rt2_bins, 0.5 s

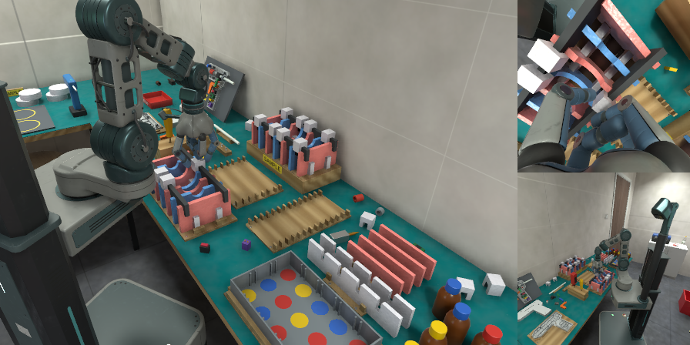R 311 -183 121, -1 1 -100, 86 -52 -1, 42, tips 0 -31 157, -14 0 132, 0 30 157, 23 0 97. Base. Camera -512 -785 699, 77 37 -53, 44 -90 1

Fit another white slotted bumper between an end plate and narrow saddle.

0 174 135 162 127 122 96 188 128 128 128 128 128 128 128 128 128 128 128 128 128 128 128
